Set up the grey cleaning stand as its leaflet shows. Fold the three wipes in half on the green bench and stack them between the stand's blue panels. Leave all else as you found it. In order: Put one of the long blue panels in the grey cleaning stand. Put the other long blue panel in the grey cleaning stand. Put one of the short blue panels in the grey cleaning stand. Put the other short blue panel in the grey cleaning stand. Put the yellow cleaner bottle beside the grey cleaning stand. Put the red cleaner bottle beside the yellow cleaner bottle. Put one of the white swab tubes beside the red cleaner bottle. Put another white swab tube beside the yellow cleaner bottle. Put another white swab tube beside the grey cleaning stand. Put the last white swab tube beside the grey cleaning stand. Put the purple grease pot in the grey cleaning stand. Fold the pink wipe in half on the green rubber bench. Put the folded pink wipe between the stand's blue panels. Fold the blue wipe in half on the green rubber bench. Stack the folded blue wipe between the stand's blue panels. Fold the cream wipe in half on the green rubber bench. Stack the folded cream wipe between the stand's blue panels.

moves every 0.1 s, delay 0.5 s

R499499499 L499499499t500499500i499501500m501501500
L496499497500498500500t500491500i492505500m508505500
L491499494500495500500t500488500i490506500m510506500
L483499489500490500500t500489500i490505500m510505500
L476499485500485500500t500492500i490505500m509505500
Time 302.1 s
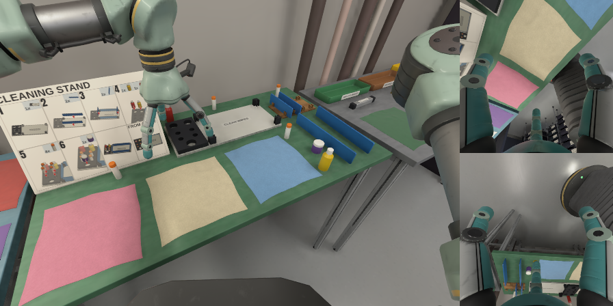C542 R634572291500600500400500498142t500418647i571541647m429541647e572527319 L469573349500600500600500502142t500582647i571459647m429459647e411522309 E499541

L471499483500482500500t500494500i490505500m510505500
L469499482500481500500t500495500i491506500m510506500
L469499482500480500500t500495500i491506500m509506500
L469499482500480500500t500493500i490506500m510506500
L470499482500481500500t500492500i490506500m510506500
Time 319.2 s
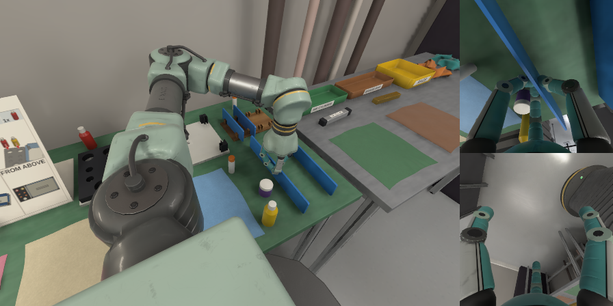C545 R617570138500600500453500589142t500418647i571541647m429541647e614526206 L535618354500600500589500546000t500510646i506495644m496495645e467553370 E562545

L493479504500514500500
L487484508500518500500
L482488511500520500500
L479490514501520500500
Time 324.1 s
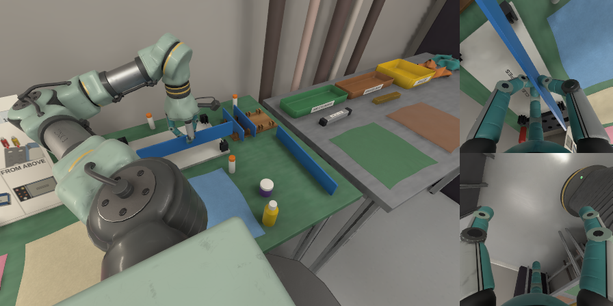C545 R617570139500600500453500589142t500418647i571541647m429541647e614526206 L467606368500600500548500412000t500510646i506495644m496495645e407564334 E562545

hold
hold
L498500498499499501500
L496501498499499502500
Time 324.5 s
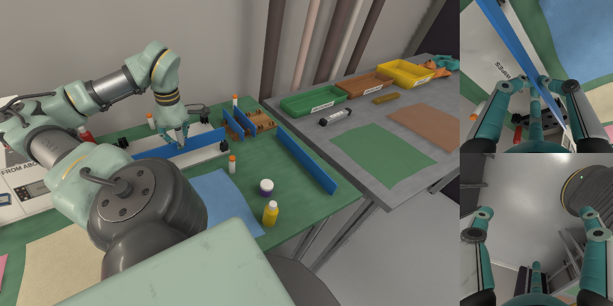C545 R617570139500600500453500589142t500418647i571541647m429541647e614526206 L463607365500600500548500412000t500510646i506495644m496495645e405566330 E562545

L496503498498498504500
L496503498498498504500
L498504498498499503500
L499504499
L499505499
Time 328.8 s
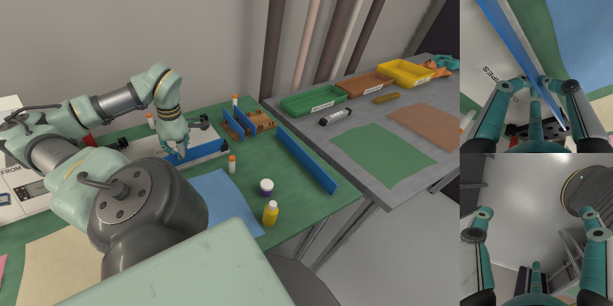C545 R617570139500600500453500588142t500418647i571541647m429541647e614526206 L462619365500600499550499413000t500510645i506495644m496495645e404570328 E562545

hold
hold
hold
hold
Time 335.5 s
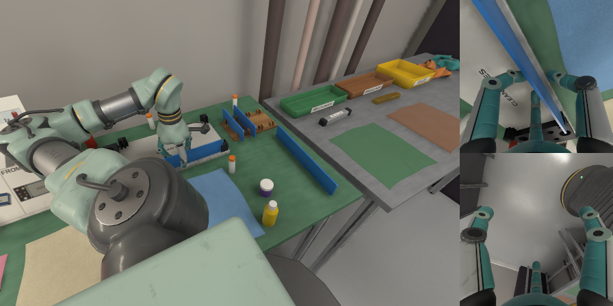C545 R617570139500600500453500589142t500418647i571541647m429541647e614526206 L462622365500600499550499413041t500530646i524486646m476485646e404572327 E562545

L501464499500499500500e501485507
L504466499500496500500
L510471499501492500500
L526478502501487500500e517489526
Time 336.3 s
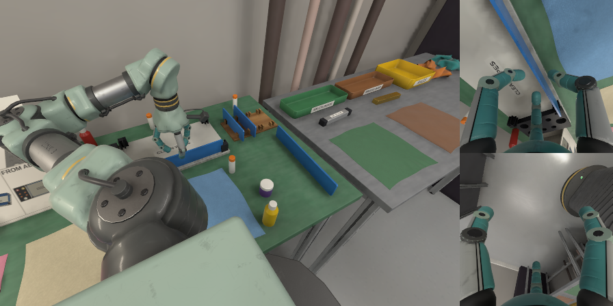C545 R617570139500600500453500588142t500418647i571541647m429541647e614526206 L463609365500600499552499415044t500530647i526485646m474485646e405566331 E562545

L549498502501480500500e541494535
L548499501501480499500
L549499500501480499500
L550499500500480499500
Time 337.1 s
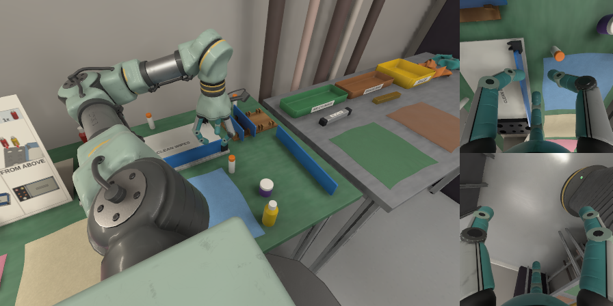C545 R617570139500600500453500588142t500418647i571541647m429541647e614526206 L495603367499600500584501446044t500530647i526485646m474485646e430559356 E562545

L548500499501480499500e548481514
L547500500501480499500e547481511
L545500500500480499500e547486509
L543501500500480499500e544489506
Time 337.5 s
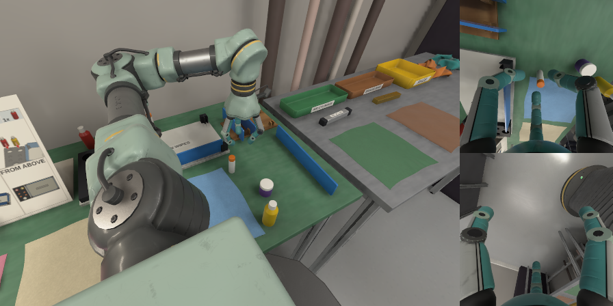C545 R617570139500600500453500588142t500418647i571541647m429541647e614526206 L514603368499600500595501468044t500530647i526485646m474485646e446552364 E562545

L541500500500480499500e543494505
L538501501500480500500
L535500501500480500500
L531502502500480500500
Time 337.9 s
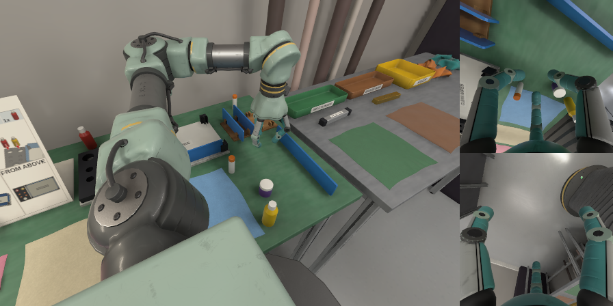C545 R617570139500600500453500588142t500418647i571541647m429541647e614526206 L533604368499600500600501495044t500530647i526485646m474485646e463546369 E562545

L528503503501481499500
L525510504501484499500
L522518504501489499500
L515526502500493500500
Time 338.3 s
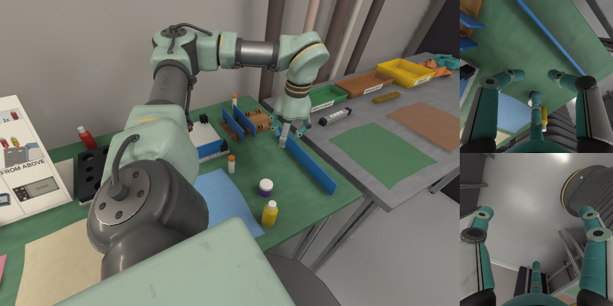C545 R617570139500600500453500588142t500418647i571541647m429541647e614526206 L546605368499600500599501517044t500530647i526485646m474485646e477544370 E562545

L507530501
L502530500500498500500
L499526500
L499520499
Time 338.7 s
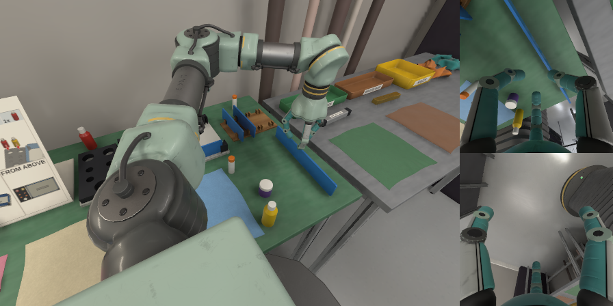C545 R616571139500600500453500588142t500418647i571541647m429541647e614526206 L556607370500600500592500538044t500530647i526485646m474485646e486546370 E562545

L499514499
hold
hold
L499499499
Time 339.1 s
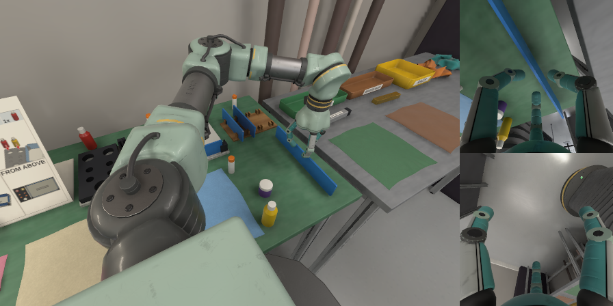C545 R616570138500600500453500588142t500418647i571541647m429541647e613526206 L559619370499600500590501543044t500530647i526485646m474485646e489551370 E562545

hold
hold
hold
hold
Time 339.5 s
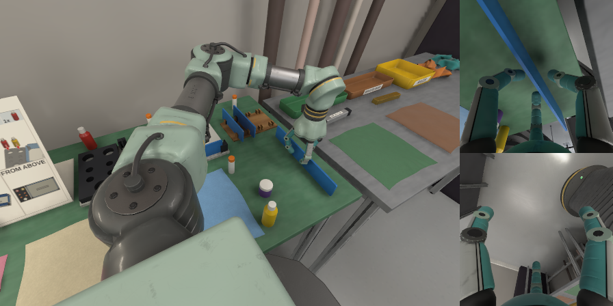C545 R616570138500600500453500589142t500418647i571541647m429541647e614526206 L559623370499600500590501543044t500530647i526485646m474485646e490553370 E562545

L499498500
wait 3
Lt500496500i497502500m503502500
Lt500495500m504502500
Lt500495500i497502500m504502500
Lt500495500i497502500m504502500
Lt500495500i497502500m504502500
Lt500495500i497502500m504502500
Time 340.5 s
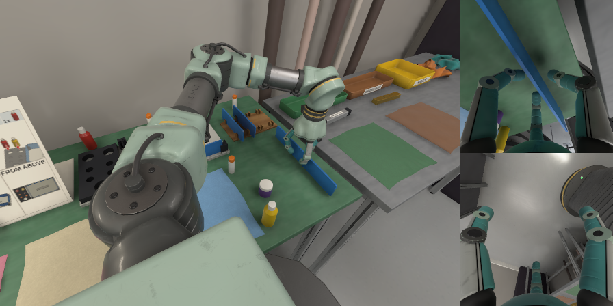C545 R616570138500600500453500588142t500418647i571541647m429541647e614526206 L559623371499600500590500543044t500530647i526485646m474485646e489553370 E562545

Lt500495500i496502500m504503500
Lt500495500m504503500
Lt500495500i496502500m504503500
Lt500495500i496502500m504502500
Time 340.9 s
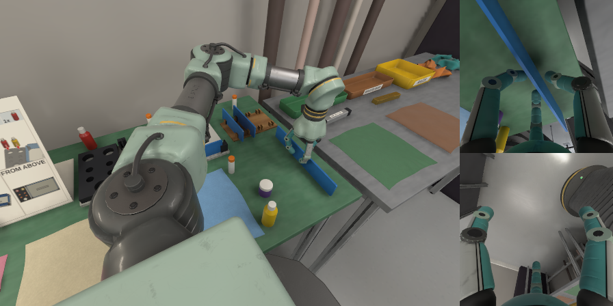C545 R616570138500600500453500588142t500418647i571541647m429541647e614526206 L559623371500600500590500543033t500523647i522487646m479488646e489553370 E562545

Lt500495500m504502500
Lt500495500i496502500m504502500
Lt500495500i496502500m504503500
Lt500500499m505503500
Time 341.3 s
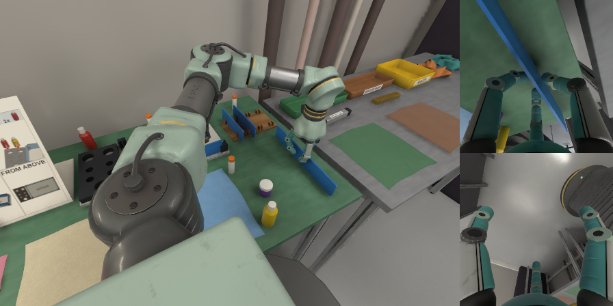C545 R616570138500600500453500588142t500418647i571541647m429541647e614526206 L559623371500600500590500543022t500517647i518489646m484491647e489553370 E562545

Lt500501499i496502500m505504499
Li496503500m506504499
Li496503500m506504499
Li496503500m505504499
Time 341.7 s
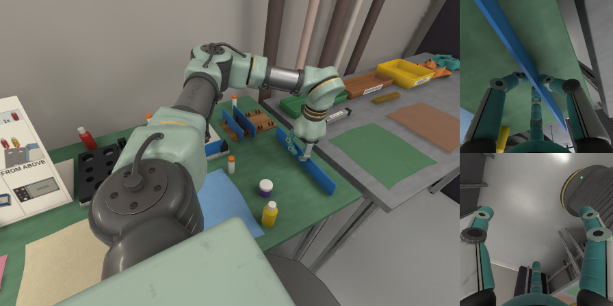C545 R616570138500600500453500588142t500418647i571541647m429541647e614526206 L559623371500600500590500543012t500511647i514492646m488492647e489553370 E562545

Lt500499500i496503500
Li499501500m502502499
Lt500488494i486508491m515510490
Lt500477486i474515478m528517477
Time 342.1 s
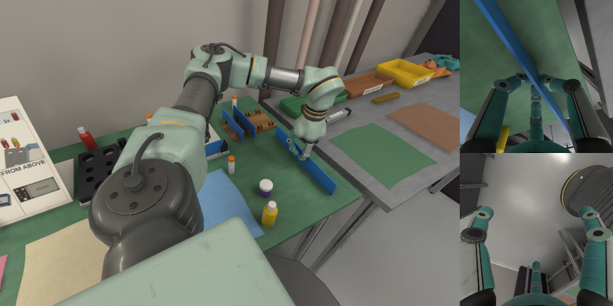C545 R616570138500600500453500588142t500418647i571541647m429541647e614526206 L559623371499600500590500543007t500513647i510494647m492494647e489553370 E562545

Lt500470479i467519467m535521465
hold
Lt500472481
Li468518469
hold
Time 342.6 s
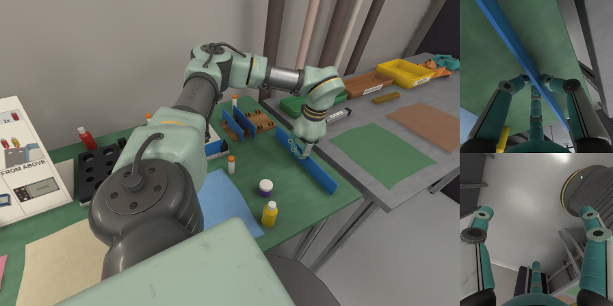C545 R616570138500600500453500588142t500418647i571541647m429541647e614526206 L559623371499600500590501543001t500512646i506497646m495497647e489553370 E562545

hold
L499487499
L499475499
L499459499
L499453499
L499456499500502500500
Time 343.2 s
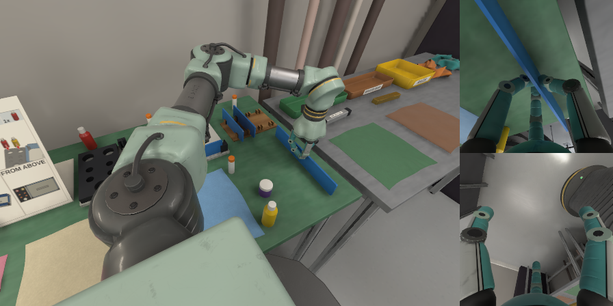C545 R616570138500600500453500588142t500418647i571541647m429541647e614526206 L559623371499600500590500543000t500511646i506497645m496497646e489553370 E562545

L496465500500505500500
L486476504500511500500
L474483510500516500500
L463488514500520500500
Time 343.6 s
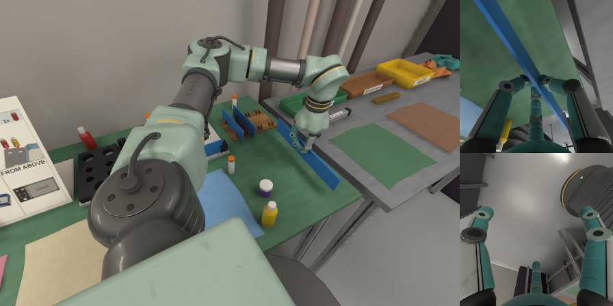C545 R616570138500600500453500588142t500418647i571541647m429541647e614526206 L559610371500600500590500543000t500511646i506497645m496497646e488548370 E562545

L457492516500521500500
L455495516500521500500
L455497516500520500500
L455498516500520500500
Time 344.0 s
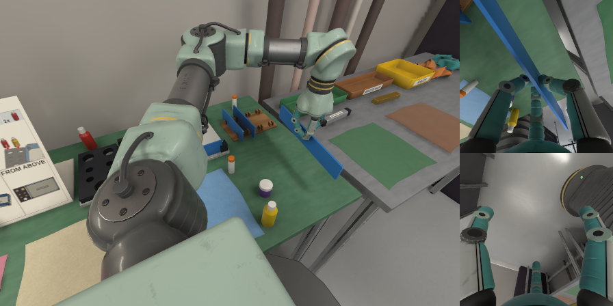C545 R616571138500600500453500588142t500418647i571541647m429541647e613526206 L555602372500600500595500533000t500511646i506497645m496497646e484543370 E562545

L453498515500521500500
L452498515500521500500
L450498515500521500500
L448498515500521501500
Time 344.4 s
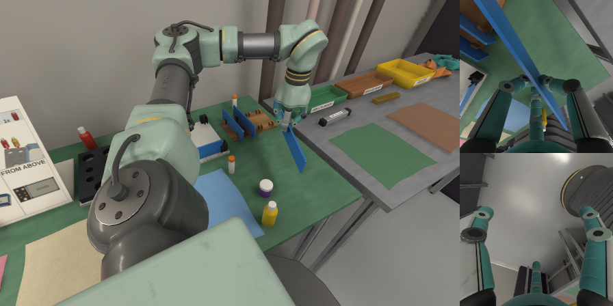C545 R616570138500600500453500589142t500418647i571541647m429541647e614526206 L540601378500600500600500507000t500511646i506497645m496497646e470544369 E562545

L447498515501521501500
L447498515501521501500
L447499515500521500500
L447498515500521500500
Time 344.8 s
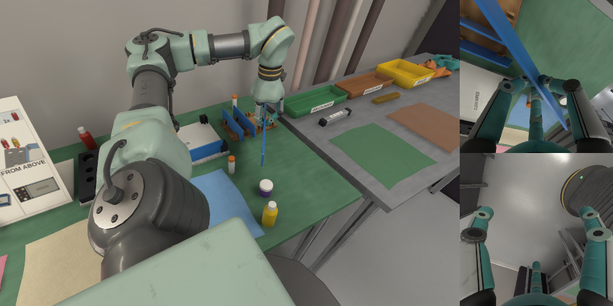C545 R617570139500600500453500588142t500418647i571541647m429541647e614526206 L521601385501600500598499479000t500511646i506497645m496497646e454548367 E562545

L447498514500521500500e473519485
L447498513500521501500e475518485
L448499513500521501500e476511485
L449498512500521501500e475500484
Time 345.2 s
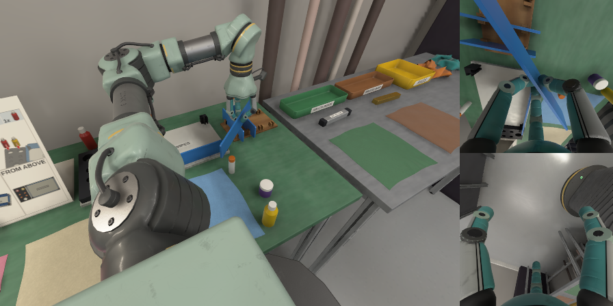C545 R617570139500600500453500588142t500418647i571541647m429541647e614526206 L504601390500600500590500457000t500511646i506497645m496497646e441555362 E562545

L450498511500521501500e476493484
L452497510501520500500e477490484
L454498510501519500500e479487485
L456500509500514500500e481484486
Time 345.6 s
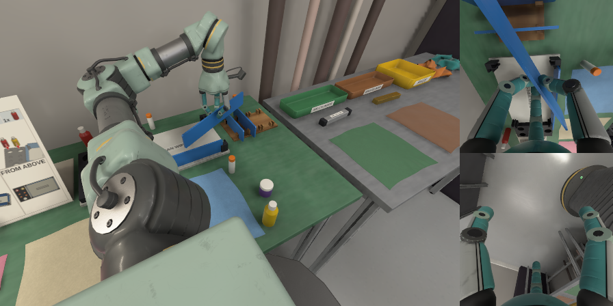C545 R617570139500600500453500589142t500418647i571541647m429541647e614526206 L486600396500600500577499436000t500511646i506497645m496497646e431561356 E562545

L458502509500508501500
L459505508500504500500
L461508507500503500500e488494489
L461511505
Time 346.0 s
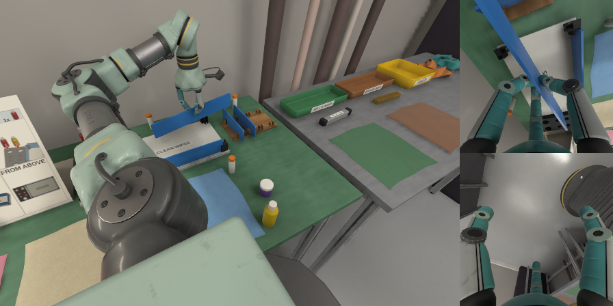C545 R617570139500600500453500588142t500418647i571541647m429541647e614526206 L468600400500600500559500419000t500511646i506497645m496497646e422558350 E562545

L463511505500502500500
L468510503
L476507502500502500500
L487503500
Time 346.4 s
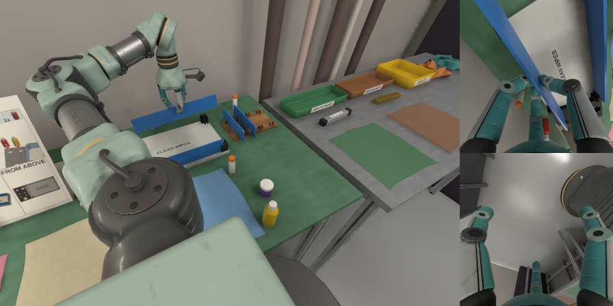C545 R617570139500600500453500588142t500418647i571541647m429541647e614526206 L453603404500600500552500414000t500511646i506497645m496497646e416555345 E562545

hold
hold
L500498499
hold
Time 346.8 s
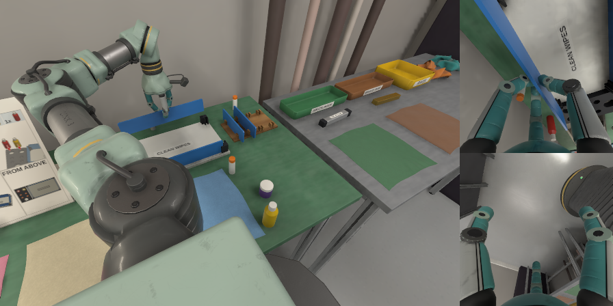C545 R617571139500600500453500588142t500418647i571541647m429541647e615527206 L442608406501600499550499413000t500511646i506497645m496497646e413555342 E562545

hold
L501502500499500504500
L502505501499501507500
L503507501499501507500
L502507499
L501506499
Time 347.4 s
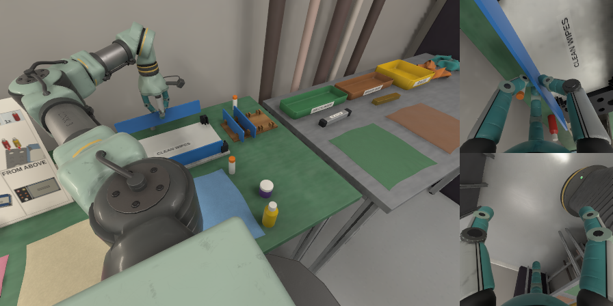C545 R617571139500600500453500588142t500418647i571541647m429541647e614527206 L441608406500600499549499413000t500511646i506497645m496497646e413555342 E562545

L500505499500500500500
L500503499
L501502499
L502500500
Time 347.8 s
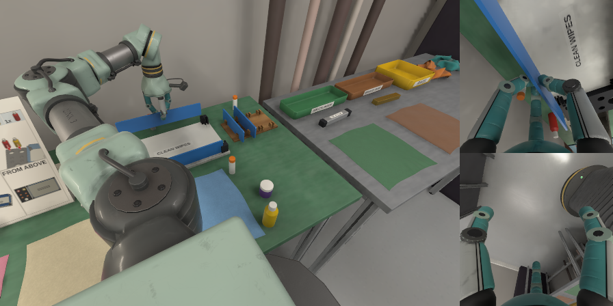C545 R617571139500600500453500589142t500418647i571541647m429541647e614527206 L441611407494600498548501413000t500511646i506497645m496497646e415554344 E562545

L502500500
L501500499
L499502498501500499500
L499502498501500498500
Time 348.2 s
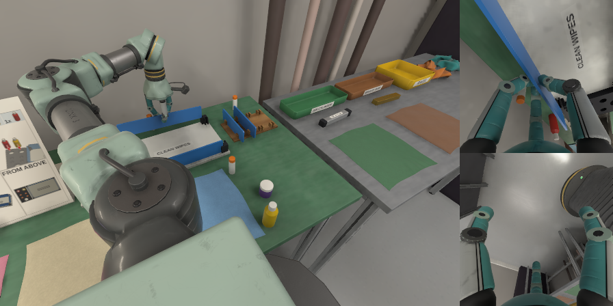C545 R617571139500600500453500588142t500418647i571541647m429541647e615527206 L442613407493600498548501413000t500511646i506497645m496497646e415554344 E562545

L498502498501500497500
L499502498501500498500
L498502498502500498500
L499503498
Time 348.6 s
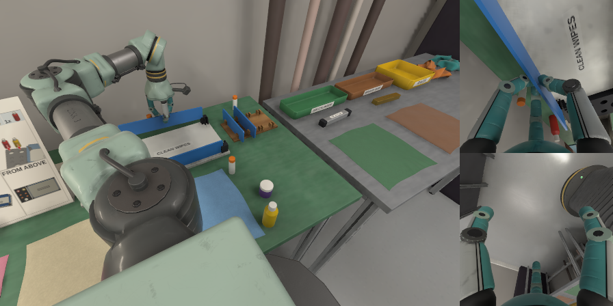C545 R617571139500600500453500588142t500418647i571541647m429541647e614527206 L442614407493600498548501412000t500511646i506497645m496497646e416555344 E562545

L498504498501500498500e498506498
L499505498e500507500
L498505499
L499503499
